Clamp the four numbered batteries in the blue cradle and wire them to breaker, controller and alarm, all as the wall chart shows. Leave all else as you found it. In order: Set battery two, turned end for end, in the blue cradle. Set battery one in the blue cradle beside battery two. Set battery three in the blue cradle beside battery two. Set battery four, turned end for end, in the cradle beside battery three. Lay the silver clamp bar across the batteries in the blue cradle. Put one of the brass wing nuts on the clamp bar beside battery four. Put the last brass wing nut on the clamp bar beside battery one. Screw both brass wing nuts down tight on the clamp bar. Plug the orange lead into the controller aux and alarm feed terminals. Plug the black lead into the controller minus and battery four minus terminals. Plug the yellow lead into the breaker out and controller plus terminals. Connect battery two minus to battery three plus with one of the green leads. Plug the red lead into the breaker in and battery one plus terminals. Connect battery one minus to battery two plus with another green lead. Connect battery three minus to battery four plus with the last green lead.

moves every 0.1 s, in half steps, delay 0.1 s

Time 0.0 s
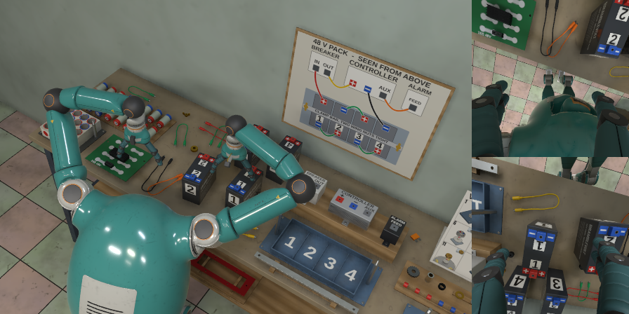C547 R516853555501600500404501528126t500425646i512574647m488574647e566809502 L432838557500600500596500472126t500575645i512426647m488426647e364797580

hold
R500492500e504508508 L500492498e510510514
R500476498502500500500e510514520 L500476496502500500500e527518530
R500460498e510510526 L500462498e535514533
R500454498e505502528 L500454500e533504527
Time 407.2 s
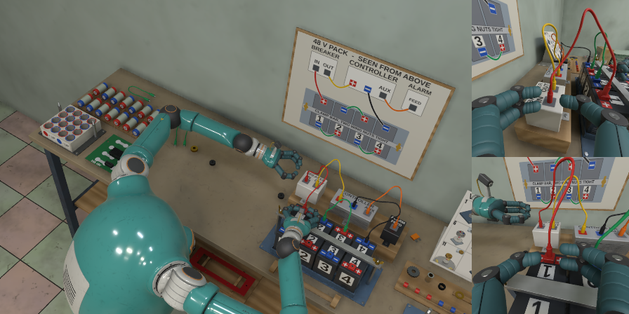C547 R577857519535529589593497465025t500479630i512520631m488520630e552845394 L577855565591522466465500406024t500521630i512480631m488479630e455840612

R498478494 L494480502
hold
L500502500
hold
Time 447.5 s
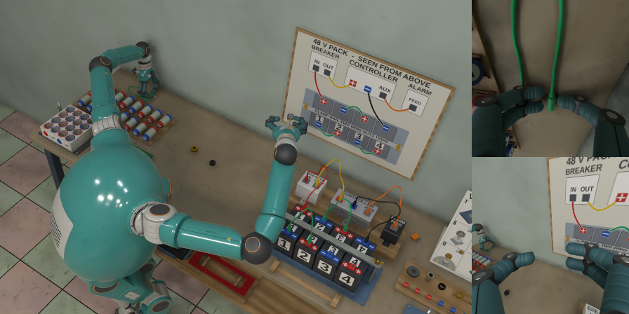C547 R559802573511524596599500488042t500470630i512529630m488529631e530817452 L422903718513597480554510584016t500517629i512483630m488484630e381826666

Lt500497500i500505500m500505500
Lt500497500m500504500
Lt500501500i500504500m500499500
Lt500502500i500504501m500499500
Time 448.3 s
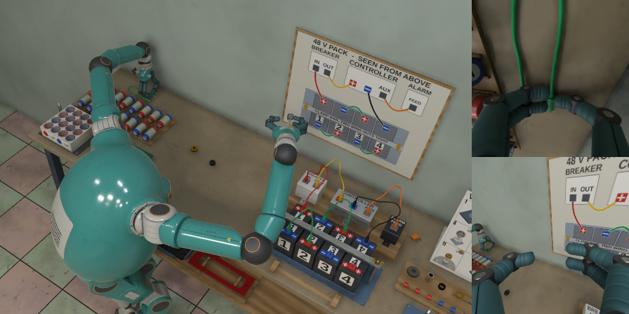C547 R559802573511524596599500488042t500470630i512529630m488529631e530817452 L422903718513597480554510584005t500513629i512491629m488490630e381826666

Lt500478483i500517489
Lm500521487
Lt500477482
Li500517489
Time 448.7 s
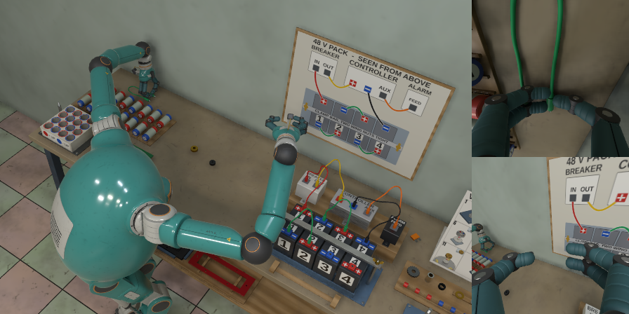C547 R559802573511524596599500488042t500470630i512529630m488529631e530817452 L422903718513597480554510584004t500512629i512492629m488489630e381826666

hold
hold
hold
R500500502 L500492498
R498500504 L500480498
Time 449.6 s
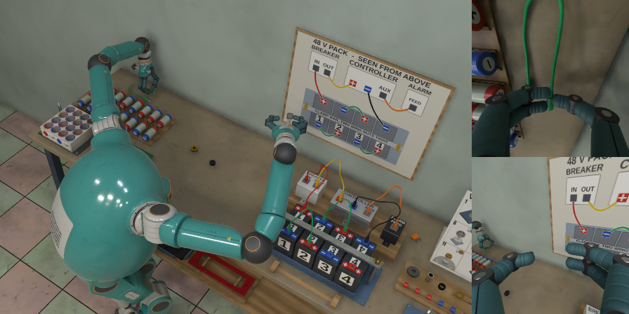C547 R559802573511524596599500488042t500470630i512529630m488529631e531817452 L422896718513597480554510584003t500511630i512492630m488489631e381823665

R498500504 L520412484502522488500
R498500504 L528398477504542480500
L534388473506550476500
R498500502 L537386471508550476500
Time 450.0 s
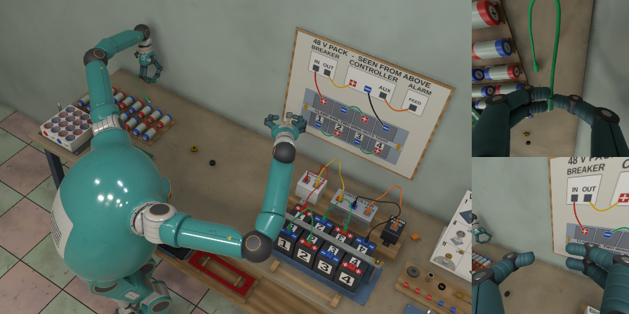C547 R558802574511524596599500488042t500470630i512529630m488529631e531817453 L427875714519596479571501570003t500511630i512492630m488489631e379814663

R498500504 L539384469510548476500
R498500504 L539384467510548476500
R498500504 L545388463510546474500
R498500504 L551394457512544474500
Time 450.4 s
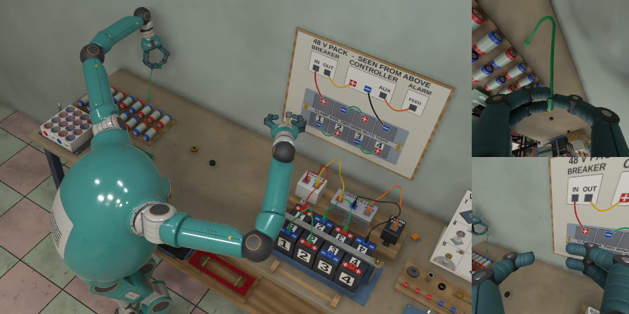C547 R558802575511524596599500488042t500470630i512529630m488529631e531817454 L436850707528593478590482539003t500511630i512492630m488489631e377807659

R498500504 L559404447514542476500
R498500504 L565416439514542476500
L567430437517546470500
R498500504 L569442435521550466500
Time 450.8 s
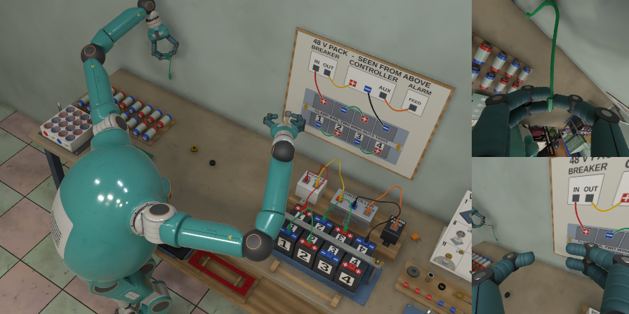C547 R558802576511524596599500488042t500470630i512529630m488529631e531817454 L449829695539589477592462505003t500511630i512492630m488489631e378807660

R498500504 L573450425523550466500
R498500504 L580456417523548466500
R498500504 L586460414523544466500
R498500506 L586462414523542466500
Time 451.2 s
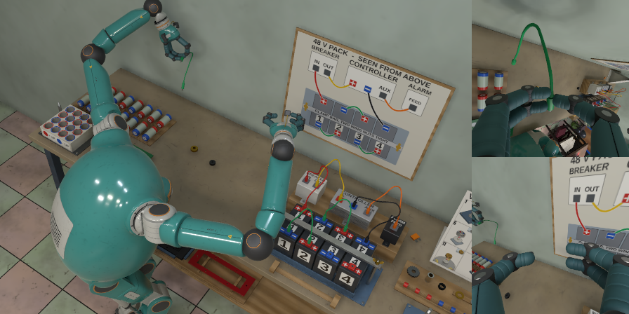C547 R557802577511524596599500488042t500470630i512529630m488529631e531817455 L465818678552582476574443464003t500511630i512492630m488489631e378807660

R498502506 L586462414523540466500e538526521
R498502504 L584462414523538464500e548524521
R496500504 L584460412525538464500
R496500506 L584464412525536464500
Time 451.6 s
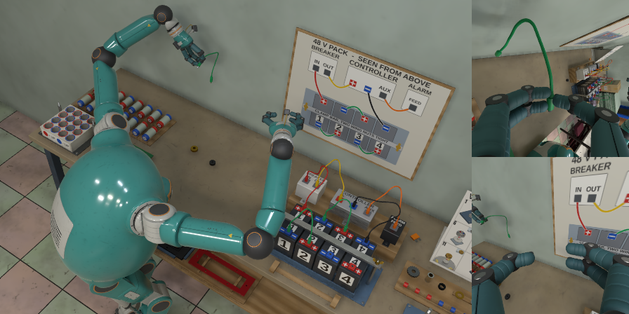C547 R557802578511524596599500488042t500470630i512529630m488529631e532816455 L484810659565572474542437435003t500511630i512492630m488489631e386813664

R496500506 L586462412527534461500
R496500506 L586464412527534459500
R496498506 L584464412529534459500
R496500506 L584464414529532459500
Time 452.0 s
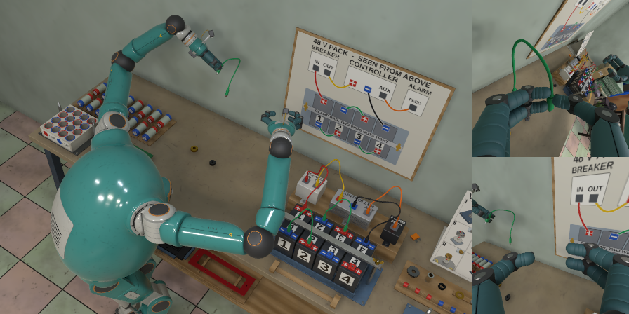C547 R556802579511524596599500488042t500470630i512529630m488529631e532816456 L504801639576557469505447415003t500511630i512492630m488489631e404819668

R498500506 L584462414527530457500
R496500508 L584464414527528457500
R496500508 L580466417527526459500
R496502506 L575468423525522460500
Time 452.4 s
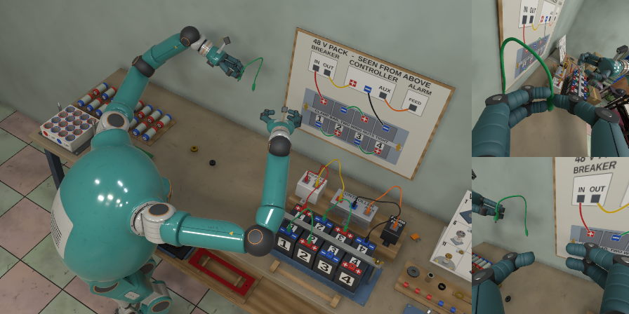C547 R555802581511524596599500488042t500470630i512529630m488529631e532816458 L522793620583540462472471409003t500511630i512492630m488489631e424823666

R496500506 L561474437521518466500
R496500506 L547480451518514474500
R496500508 L539482461514510478500
R496500506 L533488467510508482500
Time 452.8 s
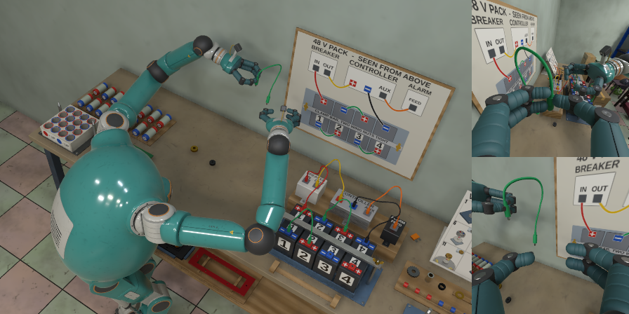C547 R554802582511524596599500488042t500470630i512529630m488529631e533816459 L535787607586527456456494410003t500511630i512492630m488489631e439824661

R498500504 L520492480506504488500
L506496494502502496500
hold
hold
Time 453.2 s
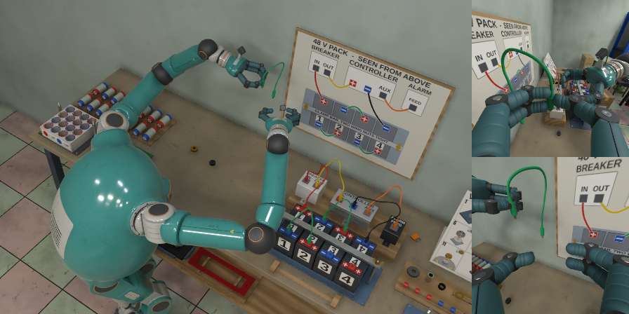C547 R554802583511524596599500488042t500470630i512529630m488529631e533815459 L539785604586523454453500412003t500511630i512492630m488489631e444825659

hold
hold
hold
hold
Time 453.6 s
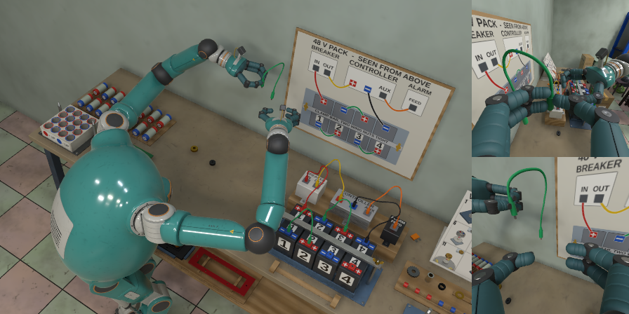C547 R554802583511524596599500488042t500470630i512529630m488529631e533815459 L539785604586523454453500412003t500511630i512492630m488489631e444825659

R500498498
hold
hold
hold
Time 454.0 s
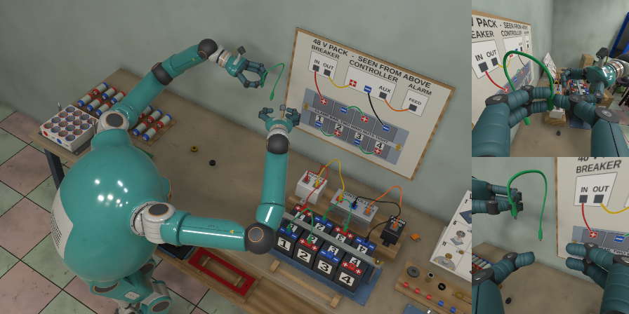C547 R554802583511524596599500488042t500470630i512529630m488529631e533815459 L539785604586523454453500412003t500511630i512492630m488489631e444825659

hold
hold
hold
hold
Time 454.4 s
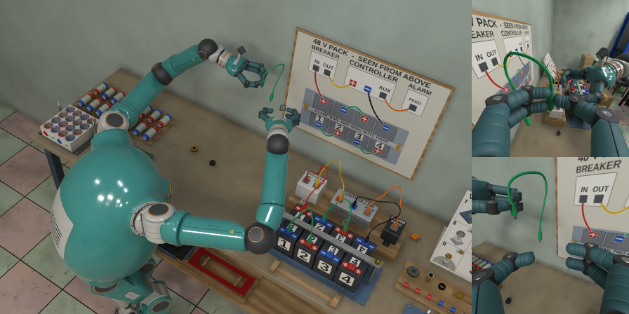C547 R554802583511524596599500488042t500470630i512529630m488529631e533815459 L539785604586523454453500412003t500511630i512492630m488489631e444825659

hold
hold
hold
hold
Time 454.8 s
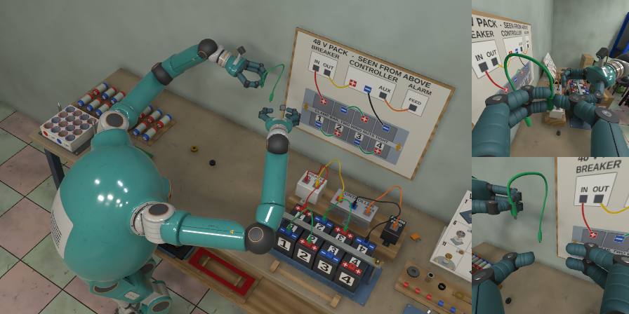C547 R554802583511524596599500488042t500470630i512529630m488529631e533815459 L539785604586523454453500412003t500511630i512492630m488489631e444825659

hold
hold
hold
hold
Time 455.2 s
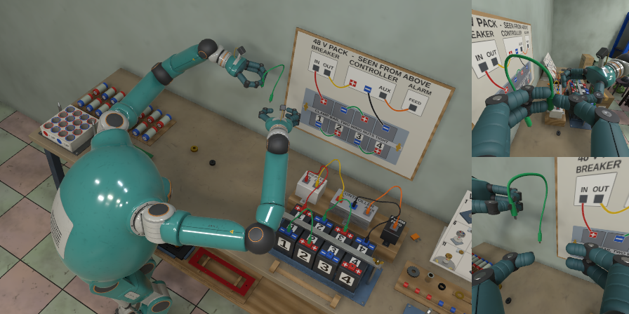C547 R554802583511524596599500488042t500470630i512529630m488529631e533815459 L539785604586523454453500412003t500511630i512492630m488489631e444825659

hold
hold
hold
hold
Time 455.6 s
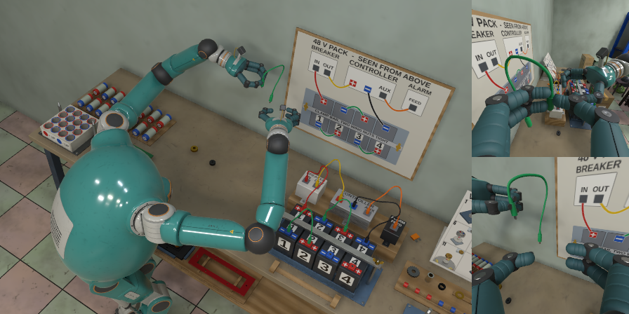C547 R554802583511524596599500488042t500470630i512529630m488529631e533815459 L539785604586523454453500412003t500511630i512492630m488489631e444825659

hold
hold
hold
hold
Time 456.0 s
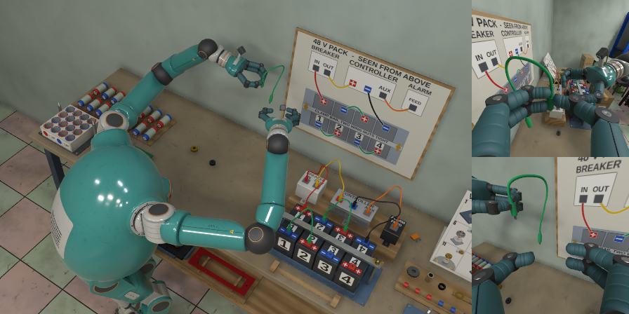C547 R554802583511524596599500488042t500470630i512529630m488529631e533815459 L539785604586523454453500412003t500511630i512492630m488489631e444825659

hold
hold
R492520524502508498500e498484506
R483538548506516498500
R477544558506518498500
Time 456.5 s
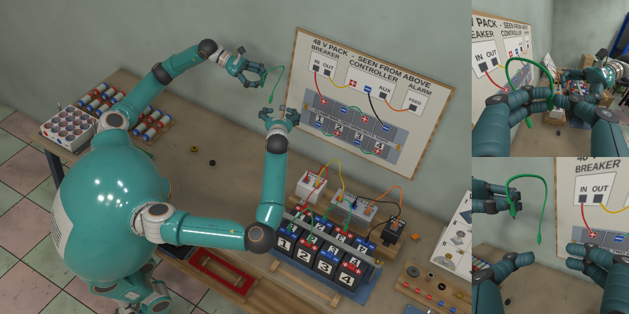C547 R553803585514524596599500486042t500470630i512529630m488529631e532814460 L539785603586523454453500412003t500511630i512492630m488489631e444825659

R475548560506516498500e519524550
R475550562508516498500e529568567
R477550564508518500500e530598583
R485534546506516500500e519582568
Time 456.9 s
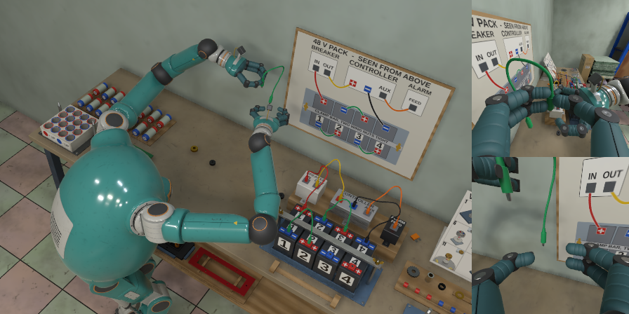C547 R548813598525519595597499474042t500470630i512529630m488529631e536819470 L539785604586523454453500412003t500511630i512492630m488489631e444825659

R494510518 Le496496502
Ri500501500
R498496498
hold
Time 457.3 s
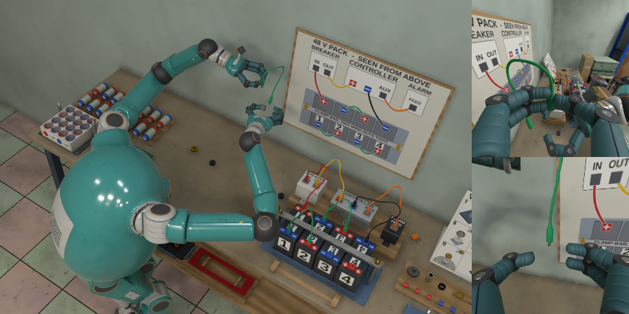C547 R546817604532516593595500467042t500470630i512529630m488529631e538829479 L539785604586523454453500412003t500511630i512492630m488489631e443824659

hold
hold
R500500500
Rt500502500i500499500m500499500
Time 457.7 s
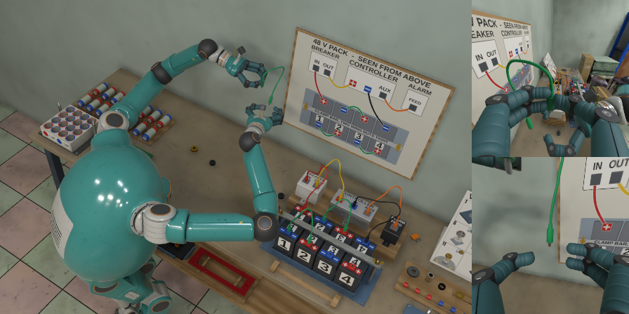C547 R546818604532516593595500467043t500470630i512530630m488529631e539829479 L539785604586523454453500412003t500511630i512492630m488489631e443824659

R504494506496500504500t500506500i500495500m500495500
R508486518488500512500
R510480524480500518500i500495500m500495500
R512478524478498520500t500502500i500495500m500495500
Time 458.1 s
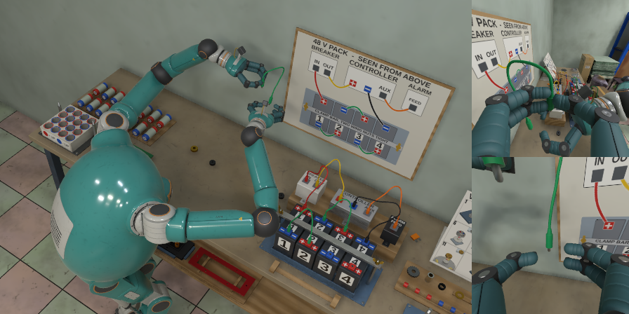C547 R547816606531524592594504467034t500475630i512526630m488525631e538826481 L539785604586523454453500412003t500511630i512492630m488489631e443824659

R510484526484498516500t500502500i500495500m500495500
R511492530488498510500i500495500m500495500
R508500524492500506500t500503500i500495500m500495500
R504500512t500503500i500495500m500495500
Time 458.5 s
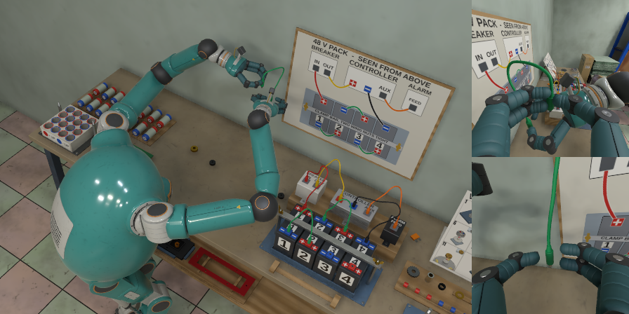C547 R550814612526537589594510468027t500477630i512520630m488520631e537817490 L539785604586523454453500412003t500511630i512492630m488489631e443824659

Rt500504500i500495500m500495500
Rt500504500i500495500m500495500
Rt500504500i500495500m500495500
Rt500504500i500495500m500495500
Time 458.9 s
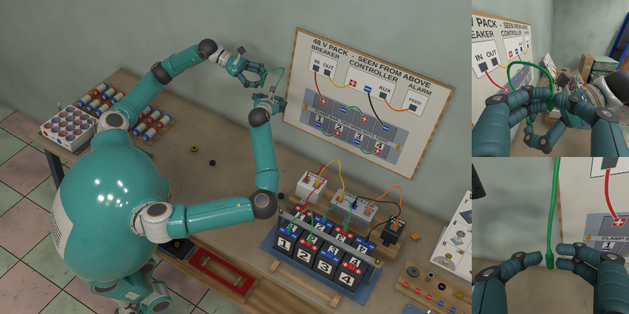C547 R550814613527538589594510467017t500481630i512515630m488514631e537817492 L539785604586523454453500412003t500511630i512492630m488489631e443824659

Rt500504499i500495500m500495500
Rt500504499i500495500m500495500
Rt500505500i500495500m500495500
Rt500499500i500495500m500500499
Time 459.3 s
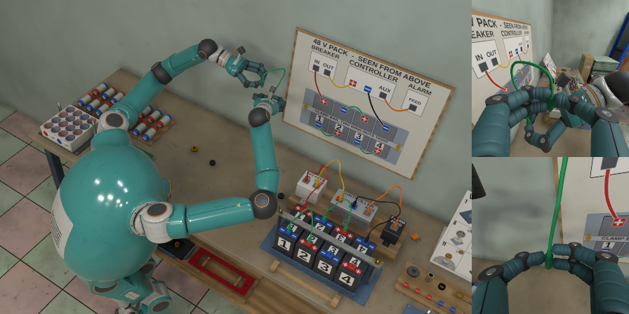C547 R550814613527538589594510467008t500485630i512509631m488509631e537817491 L539785604586523454453500412003t500511630i512492630m488489631e443824659

R500498500t500506497i500495498m500495497
Rt500516490i500488493m500487492
Rt500524482i500483487m500480487
Rt500524481i500481486m500480486
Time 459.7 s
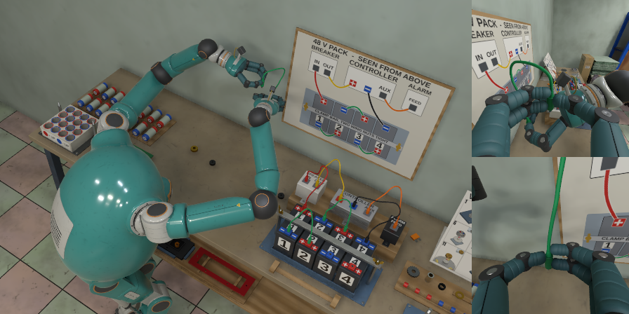C547 R550813613527538589594510467004t500487629i512507631m488508631e537817491 L539785604586523454453500412003t500511630i512492630m488489631e443824659

Rt500522483m500479486
Rt500522483
hold
R506502480504498494500 L506524504500496498500
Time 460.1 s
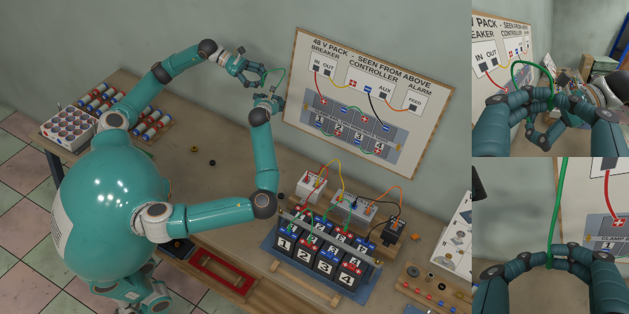C547 R550813613527538589594510467003t500488629i512507630m488508631e537817491 L539785604586523454453500412003t500511630i512492630m488489631e443824659

R513504450512496486500 L514562508498492494500
R521504430516494480500 L518586510498492494500
R521504424516492478500 L518592510498490494500
R519504424516492476500e490520406 L518590512498490492500
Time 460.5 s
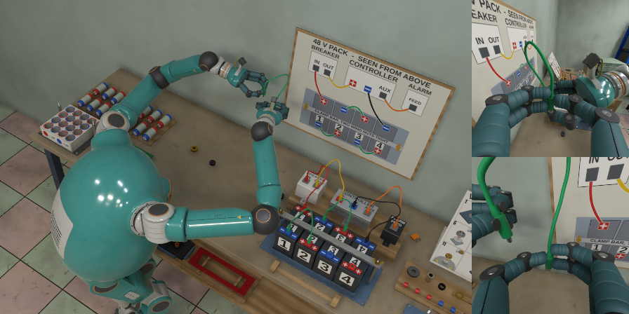C547 R553814602527527592596502471003t500488629i512507630m488508631e538821480 L542799606589519459458500409003t500511630i512492630m488489631e440832661

R517504426516492476500 L518592512498490492500
R511502446512494484500 L514568508
R506504478 L508532502500496498500
R502500498
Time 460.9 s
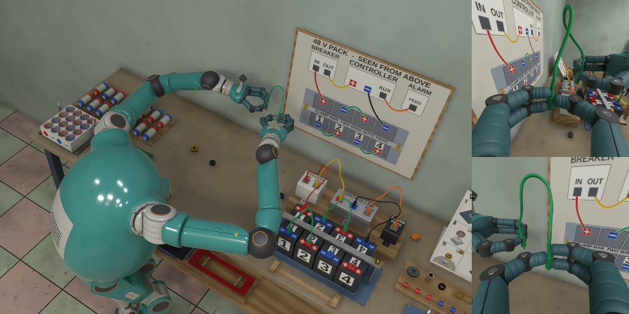C547 R556814588526514596596491475003t500488629i512507630m488508631e535825462 L546815608592515464464501407003t500511630i512492630m488489631e436844662

hold
hold
hold
R500500500500500498500
B500499500
